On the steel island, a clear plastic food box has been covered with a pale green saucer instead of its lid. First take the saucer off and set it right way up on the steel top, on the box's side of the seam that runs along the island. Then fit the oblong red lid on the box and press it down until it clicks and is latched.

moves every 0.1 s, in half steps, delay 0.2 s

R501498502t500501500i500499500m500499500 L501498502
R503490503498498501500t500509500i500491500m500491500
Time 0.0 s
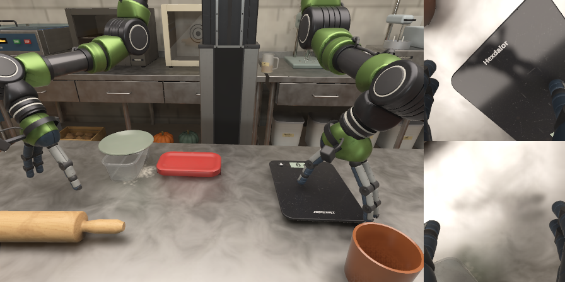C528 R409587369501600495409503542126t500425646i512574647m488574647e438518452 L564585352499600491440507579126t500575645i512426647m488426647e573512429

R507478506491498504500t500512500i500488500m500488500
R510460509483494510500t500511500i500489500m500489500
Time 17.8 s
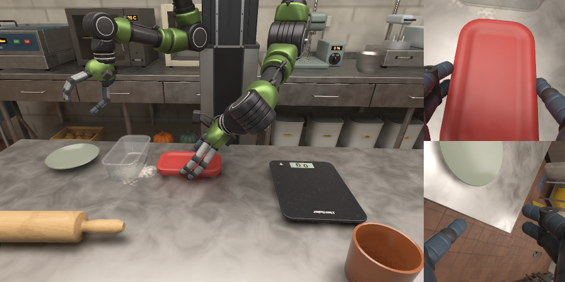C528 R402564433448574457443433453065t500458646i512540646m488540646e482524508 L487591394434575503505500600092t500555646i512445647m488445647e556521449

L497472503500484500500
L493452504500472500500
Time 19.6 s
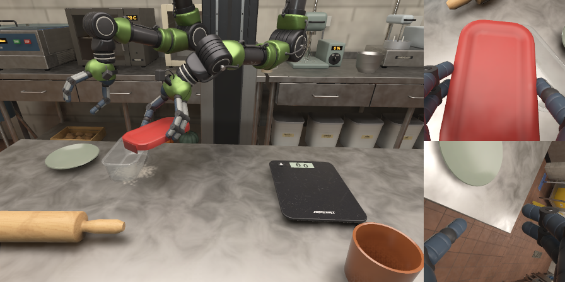C528 R402564433448574457443433453065t500458646i512540646m488540646e481524508 L466568396463574444420505559092t500555646i512446647m488446647e565528475

L441496511493454502500
L441494511494452500500
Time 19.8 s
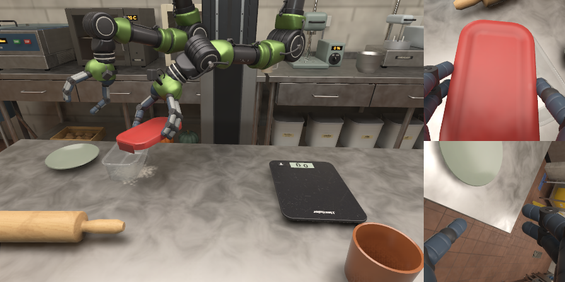C528 R401564433448574458443433453065t500458646i512540646m488540646e482524508 L461569397471573438413506548092t500555646i512446647m488446647e563528475

L441496511494454500500
L444498510494456500500
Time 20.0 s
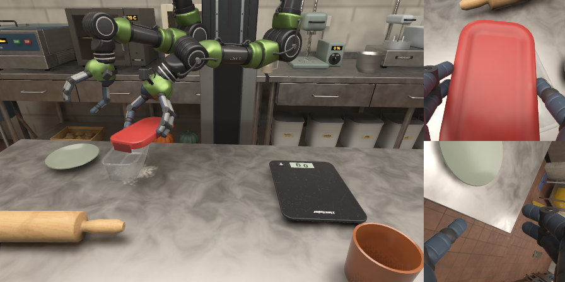C528 R401564433448574458443433453065t500458646i512540646m488540646e482524508 L457568397480572433407507536092t500555646i512446647m488446647e559527474

L446504508494460500500
L454514509496470501500
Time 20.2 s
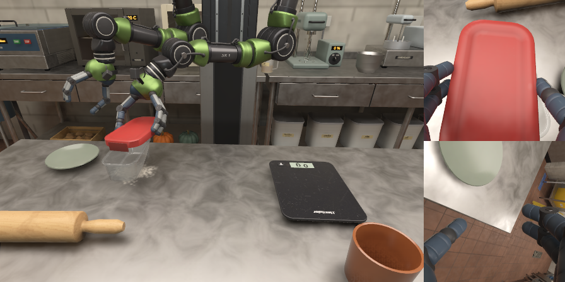C528 R401564433448574458443433453065t500458646i512540646m488540646e482524508 L452568398489571430403508523092t500555646i512446647m488446647e554526472

L467524508498480501500
L482522506
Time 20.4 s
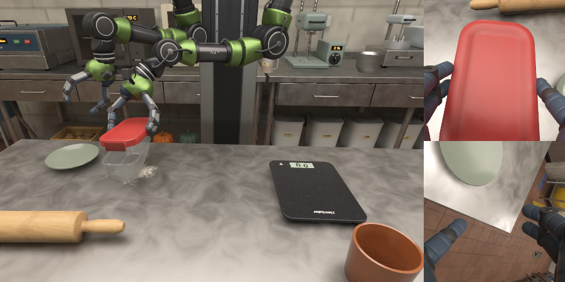C528 R401564433448574458443433453065t500458646i512540646m488540646e482524508 L448569398497569428401508512092t500555646i512446647m488446647e547525471

R504498501
hold
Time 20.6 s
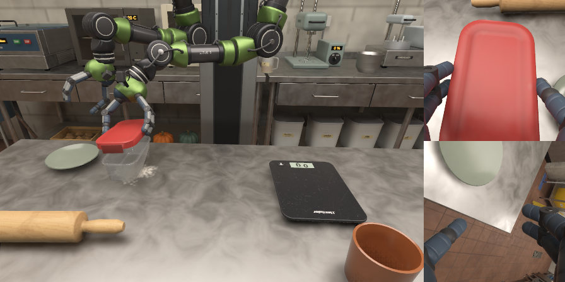C528 R401564433448574458443433453065t500458646i512540646m488540646e482524508 L445571399501569428401508507092t500555646i512446647m488446647e542523470

hold
hold
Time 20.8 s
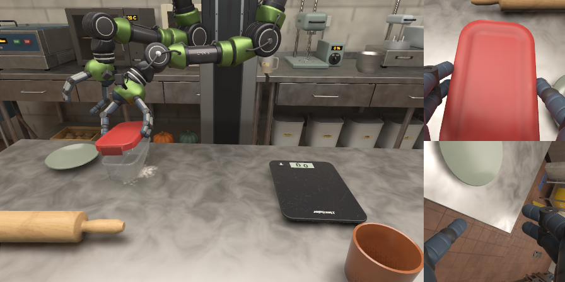C528 R401564432448574457443433453065t500458646i512540646m488540646e482524508 L444572399501569427400508506092t500555646i512446647m488446647e541522470

hold
L502508499496502499500
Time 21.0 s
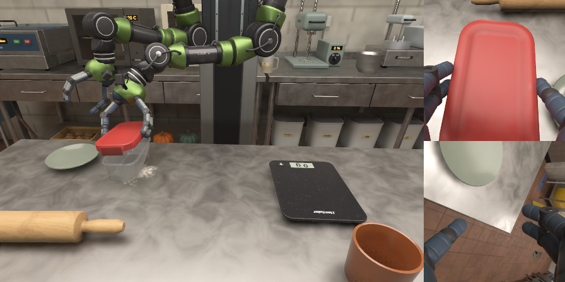C528 R402564432448574457443433453065t500458646i512540646m488540646e481524508 L444572399501569427400508506092t500555646i512446647m488446647e541522470

L502516499494502498500
L502522499
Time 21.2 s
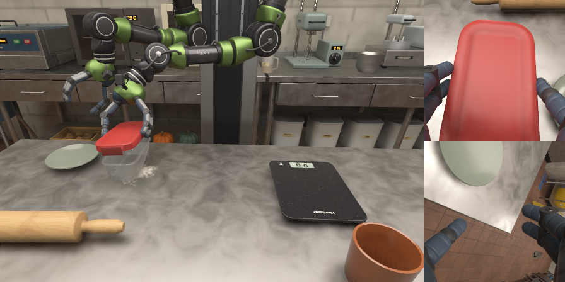C528 R401564432448574457443433453065t500458646i512540646m488540646e481524508 L444572399501569427400508506092t500555646i512446647m488446647e541522470

L502522501
L502520501
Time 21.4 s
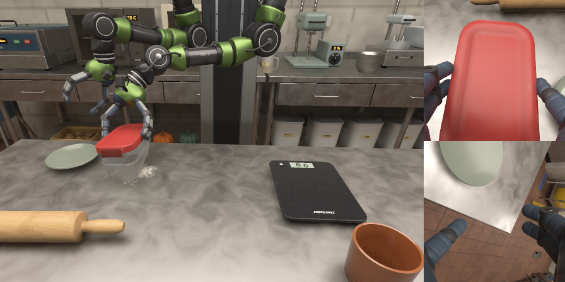C528 R401564432448574457443433453065t500458646i512540646m488540646e481524508 L444574398501568426401509506092t500555646i512446647m488446647e541522470

L504516499
L507510498
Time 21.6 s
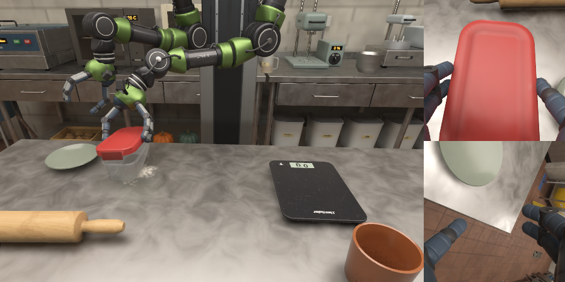C528 R401564432448574457443433453065t500458646i512540646m488540646e481524508 L444576398501567426401509506092t500555646i512446647m488446647e540522470

L507504496
L507500496
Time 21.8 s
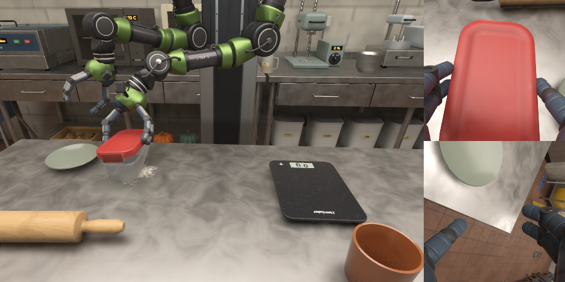C528 R401564432448574457443433453065t500458646i512540646m488540646e481524508 L444577398501567426401509506092t500555646i512446647m488446647e540522469

L507500496
L507502498503500503500
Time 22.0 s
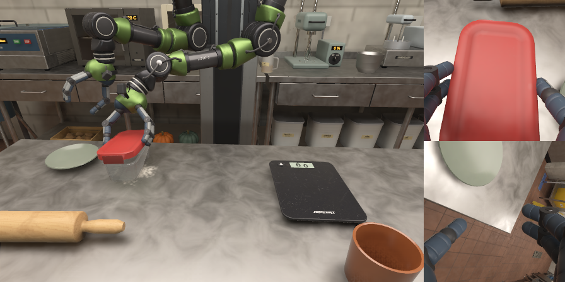C528 R401564432448574457443433453065t500458646i512540646m488540646e481524508 L445577397501567426401509506092t500555646i512446647m488446647e540522469

L504504499507500506500
L504506499511500507500
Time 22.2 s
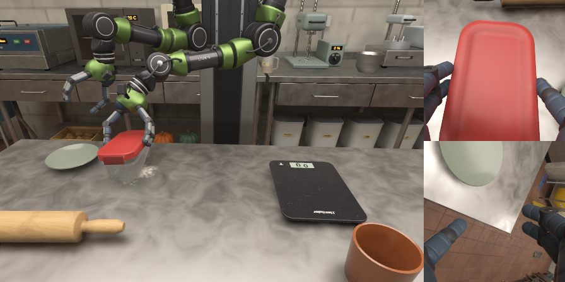C528 R401564432448574457443433453065t500458646i512540646m488540646e481524508 L445578397501567426401509506092t500555646i512446647m488446647e540522469

L504508501512500509500
L504510501511500507500
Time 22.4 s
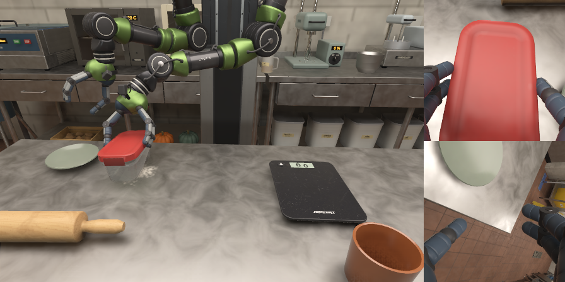C528 R401564432448574457443433453065t500458646i512540646m488540646e481524508 L445578397500569427400507507092t500555646i512446647m488446647e541522469

L504512501511500507500
L502512501
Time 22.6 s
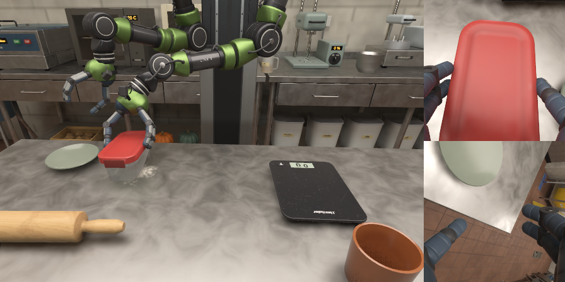C528 R401564432448574457443433453065t500458646i512540646m488540646e481524508 L445579397498571430400504507092t500555646i512446647m488446647e541522469

L502510501
L501506502501500502500
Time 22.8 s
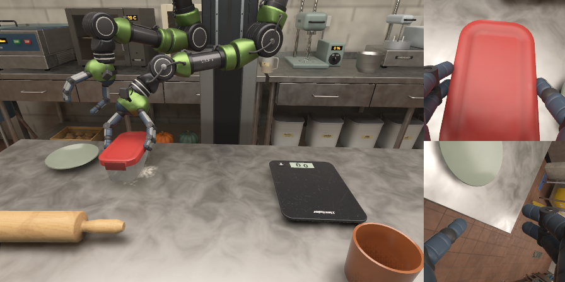C528 R401564432448574457443433453065t500458646i512540646m488540646e481524508 L445580397497573432400502507092t500555646i512446647m488446647e542523469

hold
hold
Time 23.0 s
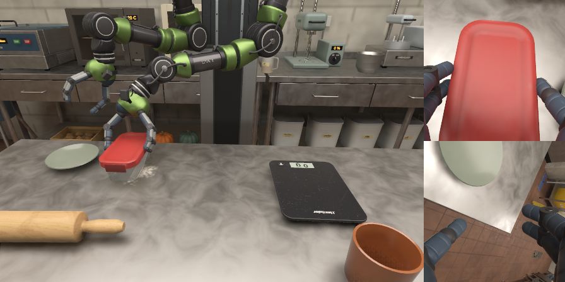C528 R401564432448574457443433453065t500458646i512540646m488540646e481524508 L445581396496574432400502507092t500554646i512445647m488445647e542523468

hold
L501506502t500472498i500523500m500523500
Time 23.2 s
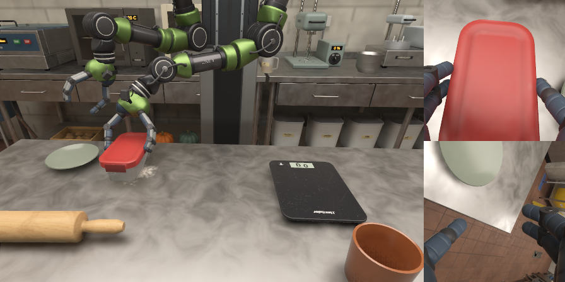C528 R402564432448574457443433453065t500458646i512540646m488540646e481524508 L445581397496574433400501507092t500554646i512445647m488445647e542523468

L501508502t500470497i500525499m500525499
L504512501t500469497i500526499m500526499
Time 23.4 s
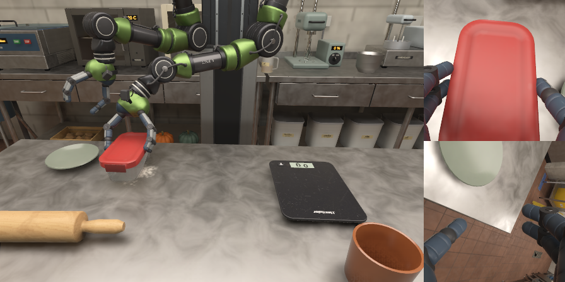C528 R402564432448574457443433453065t500458646i512540646m488540646e481524508 L445581397496574433400501507092t500554646i512445647m488445647e542523468

L504516501
L504520501
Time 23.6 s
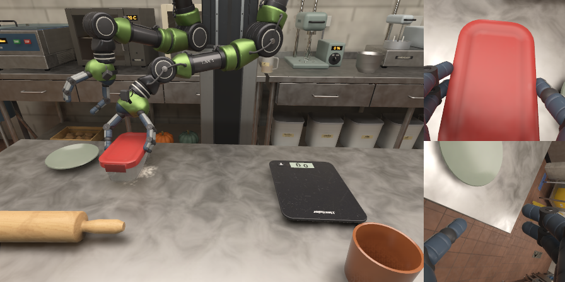C528 R402564433448574457443433453065t500458646i512540646m488540646e481524508 L445581397496574432400501507091t500553645i512445646m488445646e542522468

L503522503
Li500527499
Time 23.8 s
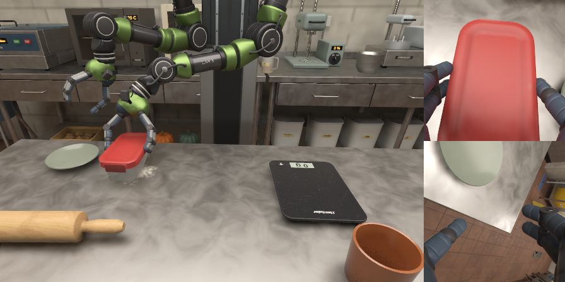C528 R402564433448574457443433453065t500458646i512540646m488540646e481524508 L445582396496573432400501507091t500553645i512445646m488445646e542522468

hold
hold
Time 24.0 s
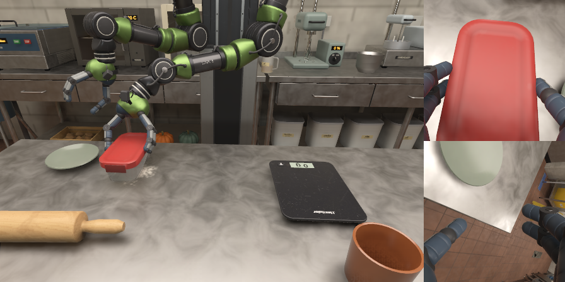C528 R402564433448574457443433453065t500458646i512540646m488540646e481524508 L445582396496573432400501507091t500553645i512444646m488444646e541522468

L506508502t500478499i500520500m500520500
L506500502t500492501i500507501m500507501
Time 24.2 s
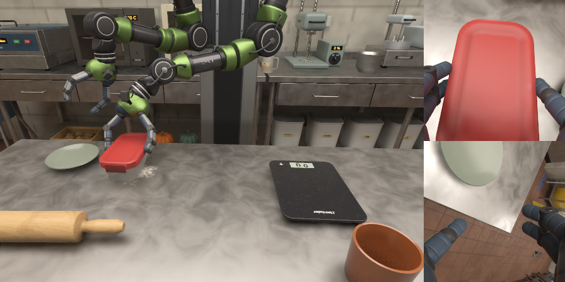C528 R402564433448574457443433453065t500458646i512540646m488540646e481524508 L445582396496573432400501507091t500553645i512444646m488444646e541522468

L506498502t500501500i500499500m500499500
Lt500502500i500498500m500498500
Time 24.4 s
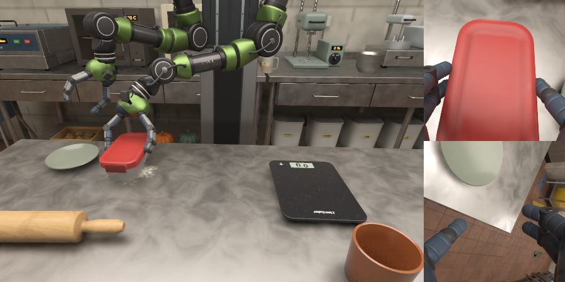C528 R402564433448574457443433453065t500458646i512540646m488540646e481524508 L445582396496573432400501507091t500553645i512444646m488444646e541522468

L503500503t500503500i500497500m500497500
Lt500503500i500496500m500496500
